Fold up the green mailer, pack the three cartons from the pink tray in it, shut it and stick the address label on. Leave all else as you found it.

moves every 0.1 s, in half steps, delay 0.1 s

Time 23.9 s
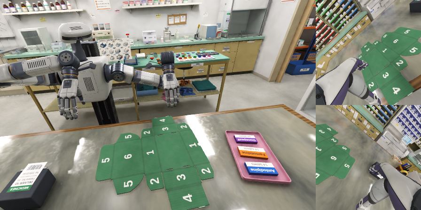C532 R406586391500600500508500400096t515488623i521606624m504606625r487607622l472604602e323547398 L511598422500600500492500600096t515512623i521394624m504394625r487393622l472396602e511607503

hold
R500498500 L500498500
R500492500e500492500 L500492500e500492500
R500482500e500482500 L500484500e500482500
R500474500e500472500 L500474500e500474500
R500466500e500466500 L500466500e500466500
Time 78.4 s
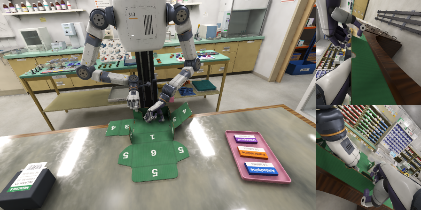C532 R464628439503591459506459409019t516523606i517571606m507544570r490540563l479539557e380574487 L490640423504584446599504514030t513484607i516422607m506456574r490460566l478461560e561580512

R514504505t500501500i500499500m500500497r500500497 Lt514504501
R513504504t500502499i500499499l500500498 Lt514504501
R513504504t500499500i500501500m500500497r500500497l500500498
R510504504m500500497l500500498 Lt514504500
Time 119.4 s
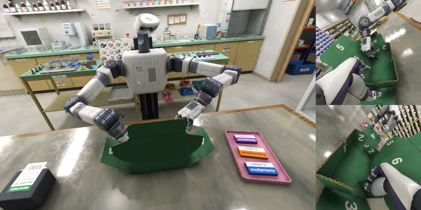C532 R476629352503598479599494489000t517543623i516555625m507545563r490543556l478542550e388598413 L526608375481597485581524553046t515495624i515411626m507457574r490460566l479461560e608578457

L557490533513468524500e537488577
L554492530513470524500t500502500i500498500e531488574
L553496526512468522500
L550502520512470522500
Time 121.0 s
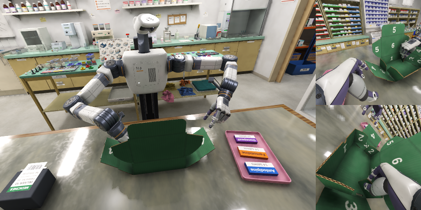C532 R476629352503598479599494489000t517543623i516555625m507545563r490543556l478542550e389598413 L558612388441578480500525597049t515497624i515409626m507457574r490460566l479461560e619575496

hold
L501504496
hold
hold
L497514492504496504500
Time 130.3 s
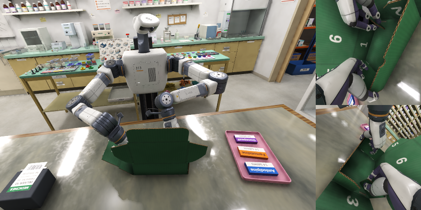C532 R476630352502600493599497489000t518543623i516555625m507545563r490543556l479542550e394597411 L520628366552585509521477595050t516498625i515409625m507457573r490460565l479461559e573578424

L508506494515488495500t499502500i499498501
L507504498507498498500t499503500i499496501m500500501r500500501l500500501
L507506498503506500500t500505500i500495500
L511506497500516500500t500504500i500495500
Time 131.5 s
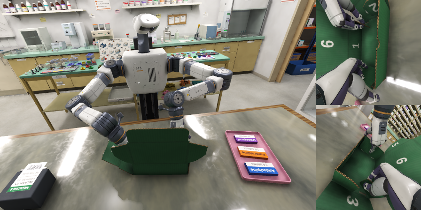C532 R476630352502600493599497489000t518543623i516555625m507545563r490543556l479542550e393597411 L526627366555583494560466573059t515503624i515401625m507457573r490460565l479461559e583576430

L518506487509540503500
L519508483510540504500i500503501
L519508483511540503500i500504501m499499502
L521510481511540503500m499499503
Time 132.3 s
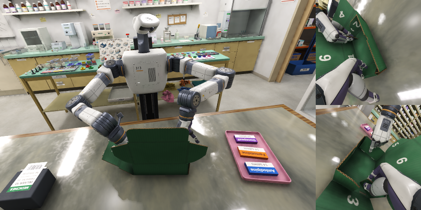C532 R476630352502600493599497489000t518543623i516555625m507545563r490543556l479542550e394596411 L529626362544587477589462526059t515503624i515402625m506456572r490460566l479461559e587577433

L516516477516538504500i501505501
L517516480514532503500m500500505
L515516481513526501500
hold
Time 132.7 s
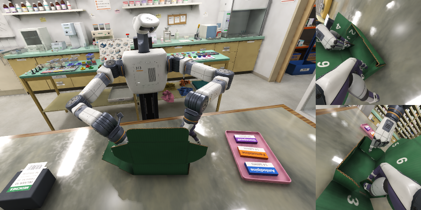C532 R476630352502600493599497489000t518543623i516555625m507545563r490543556l479542550e394596411 L530625360536590475593463503058t515503624i515403625m506457574r490460566l479461559e585578431

hold
hold
L511520488503500503500t500499500m500500502
L511518488503500506500t500493501i501508501m501500500r500500499
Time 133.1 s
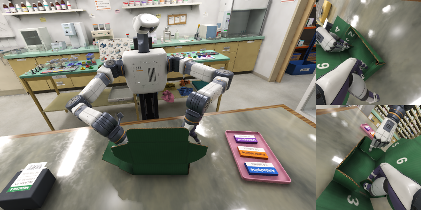C532 R476630352502600493599497489000t518543623i516555625m507545563r490543556l479542550e394596411 L530625359535590475593464500058t515503624i515403625m506457574r490460566l479461559e584578431

L510518490502498510500t500492501m500500498r500500498l500500499
L510516490502498513500t500493501i500508501m500500498r500500497l500500498
L508514491502498513500t500495500i500507501m500500498l500500498
L508510491502500513500r500499498l500500498
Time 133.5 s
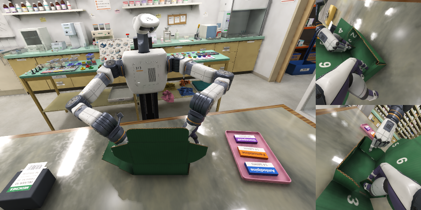C532 R476630352502600493599497489000t518543623i516555625m507545563r490543556l479542550e394597411 L529626359528593476596472500048t516495625i515407626m506456571r490460564l479461557e586580432

L505510491500498514500
L504508493500498514500t500498500i500506500
L503508491500500514500i500506500e510506510
L503506491502500516500t500498500i500506500
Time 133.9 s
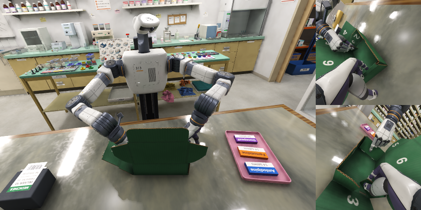C532 R476630352502600493599497489000t518543623i516555625m507545563r490543556l479542550e394597411 L529626359519595476598481500044t516492625i515410626m506456570r490459563l479461556e588582434

L501506493502500516500t500498500i500506500
L501506493500500514500t500497500
L501508493499502516500i500506500
L501506493500504517500t500497499i500506500m500500499
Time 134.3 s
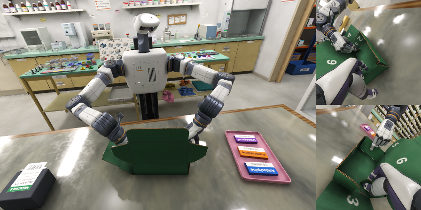C532 R476630352502600493599497489000t518543623i516555625m507545563r490543556l479542550e394596411 L528626359509597475600491499040t516490625i515413626m506456570r490459563l479461556e589584435

L501508493502504516500t500497499i500506500
L500506492502504516500t500497500i501506500
L500508492502504516500t500496500i501508500
L500508492502504516500t500496500
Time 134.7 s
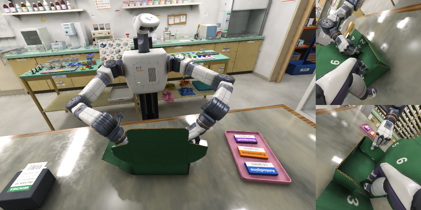C532 R476630352502600493599497489000t518543623i516555625m507545563r490543556l479542550e394596411 L528626359498597476600502497034t516486625i516416626m506456570r490459563l479461556e590587436

L500506492502504516500t500496499i500508499
L501508493502504516500t500495499i500508499
L501508493500504517500t500495499i500508499
L501508493500504517500t500495499i500508499
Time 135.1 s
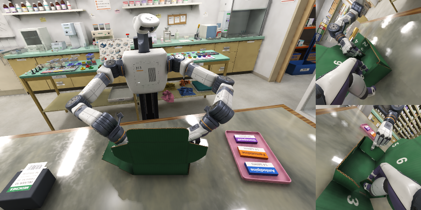C532 R476630352502600493599497489000t518543623i516555625m507545563r490543556l479542550e394596411 L527627358486596477599512494026t516480624i515422625m506456570r490459563l479461556e590590437

L501508493502504518500t500495500i500508499
L501508493502504518500
L501508493502504518500t500497500i501507499
L501508493500504517500t500496499i501508499r500500499
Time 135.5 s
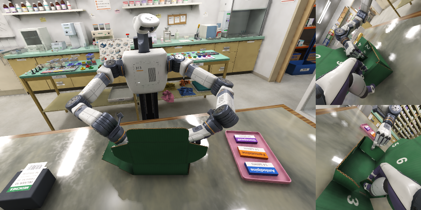C532 R476630352502600493599497489000t518543623i516555625m507545563r490543556l479542550e394596411 L526627358474594477597525491019t516476624i515426625m506456570r490459563l479461556e589594438

L501508493502504516500t500495499i501509499
L501508493502504513500t500494499i501510499m500500499l500499499
L501510493502502507500t500494499i501511498r500500499
L503510494502500504500t500493499i501512498m500500498r499500498l500499498
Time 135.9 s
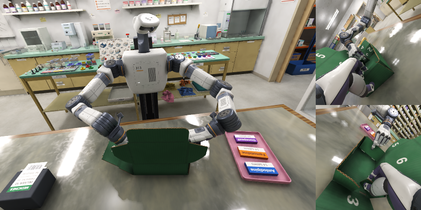C532 R476630352502600493599497489000t518543623i516555625m507545563r490543556l479542550e394596411 L526627358465591479594533489011t516469622i516431625m506456569r490459562l479460556e588597438

Lt500493499i501512498e504496501
L506508494t500493498i501513497
Lt501492498i502514497
Lt501490497i502514496r500499500
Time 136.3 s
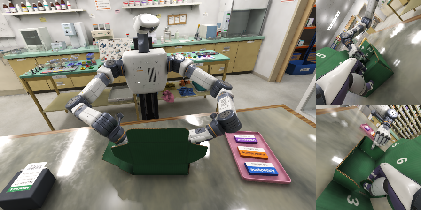C532 R476630352502600493599497489000t518543623i516555625m507545563r490543556l479542550e394597411 L526628358465591479594534489003t516465622i516437624m506456567r490459560l478459554e589596438

Lt501489497i502514496
L504508493t502487496i502513495r500499499
Lt502486496i502514495m500500499
Lt502486495i502514495l501500499
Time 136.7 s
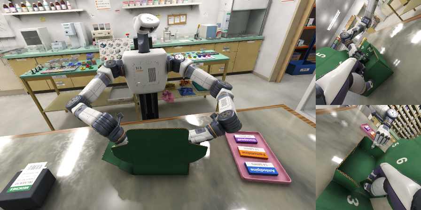C532 R476630352502600493599497489000t518543623i516555625m507545563r490543556l479542550e394597411 L526628358465591478594533489000t516462622i517442623m506456567r490458559l478459554e589596438

Lt501485495i502515495
Lt502484494i503517494m500500499r500500499
Lt502482493i503518493m500500499
Lm500499498r500499498l500499499
R497534494t500519492i504481492 L500514494t502487495i502516494m500499498r500499498l500499498
R497526494t499518493i503482493 L501524493t501489496i502514495m500499498r500499498
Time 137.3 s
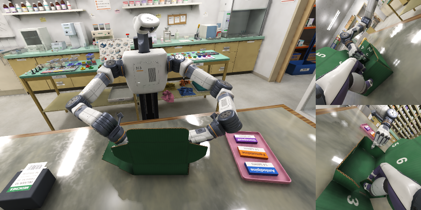C532 R476630352502600493599497489000t518543623i516555625m507545563r490543556l479542550e394597411 L526628358465591479594533489000t516460622i516442624m507455565r490458558l478459553e589596438

R498518496i503483493 L501538493t501493498i501510497m500500498r500499498
R498510496t499517493 L503550491t502492497i502511496
R500508494t500517493 L503558491t501491497i502513495
Ri503484493 L503562491t501490497i502514495
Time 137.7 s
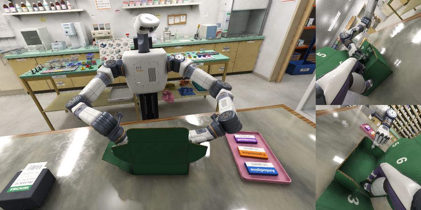C532 R475629353501600494599499489000t517542624i516555625m507545563r490543556l478542550e394596410 L526628358464590477593535489000t516460622i516441624m507453564r490457556l478458551e589597439

L503564491t501489496i503515494
Lt501489497
Li502515495
Lt501490497
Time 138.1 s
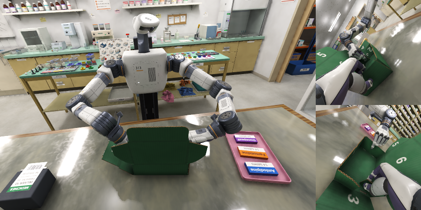C532 R475629353501600495599499489000t517542624i516555625m507545563r490543556l478542551e394596410 L527629358463590476593535488000t516460622i516441625m507453564r490457556l478458551e589598439

hold
Rt500513495i502488495
Rt500504499i501496499
R503510494t500499500i500501500
R501510496t500498500i500502500
R500510494t500500499i500500499
R500508494t501499500i500502500
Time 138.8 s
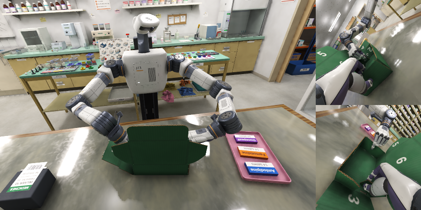C532 R475629353501600495599499489000t517539624i516556625m507545563r490543556l478542551e394596410 L527629358463590477593535488000t516460622i516441625m507452564r490457556l478458551e589598439

R497506494497500500500t500494500i499505500m500500501r500500501l500500501
R491506497490498502500t499492500i499507500m500498504r500498503l500498504
R486506500484496502500t499492500m500499503r500499503l500499503
R485506505482494502500t499495500m499500505r500497504l501498505
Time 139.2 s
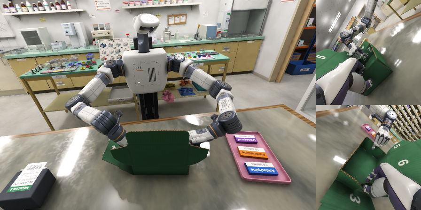C532 R473629354500600491599499490004t516534624i516561625m507544565r490542558l478541553e390596412 L527629358463590477593535488000t516460622i516441625m507452564r490457556l478458551e589598439

R486504509482494502500m499500504r500497504l500499502
R491498521487496502500t499499500m500500503r500498504l500500502
R494492533493496502500m500498504r500500502l500500502
R499490535m500499504r500500502
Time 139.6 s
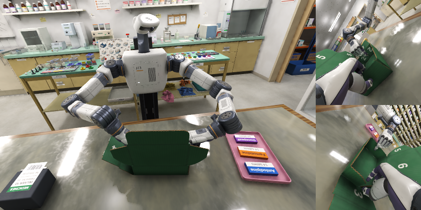C532 R471627359500598479600499493009t515530624i515564625m506544569r490539563l478540556e383597415 L527629358463590477593535488000t516460622i516441625m507452564r490457556l478458551e589598439

R501490531r500500502
R502498516m500500502r500500502l500500502
Rm500501502
R503508491r500501501l501500501
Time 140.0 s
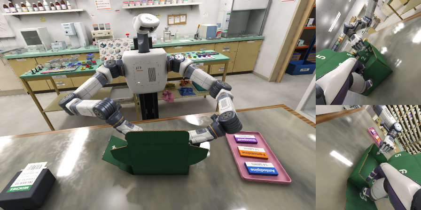C532 R470625365500598478600499494008t515530624i515564625m506543573r490539565l478540558e381596417 L527629358463590477593535488000t516460622i516441625m507452564r490457556l478458551e589598439

Rt500504500i500497500l501500501
hold
Rt500504500
Rt500504500i500497500
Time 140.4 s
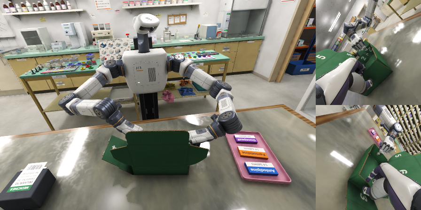C532 R470625366500598478600499494004t515534624i515561625m506544574r490540566l479540560e381596417 L527629358463590477593535488000t516460622i516441625m507452564r490457556l478458551e588598439

Rt500504500
Rt500504500i501497500
Rt500504500i501497500
Rt500504500i500497500
